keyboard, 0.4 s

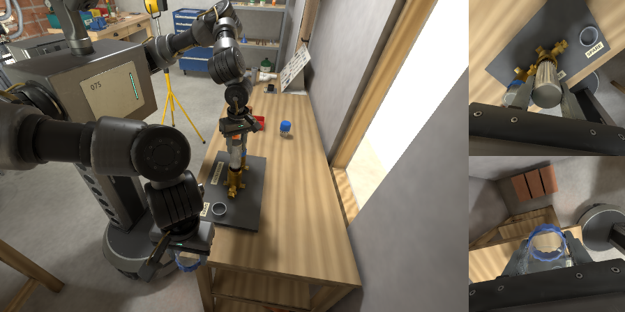R -83 476 201, 0 100 0, -99 0 16, 58. L 23 472 579, 0 100 0, -90 0 -43, 41. Base. Camera 692, 2 66 75, 100 -4 0

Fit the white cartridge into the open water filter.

R> x11 L> f20 x6
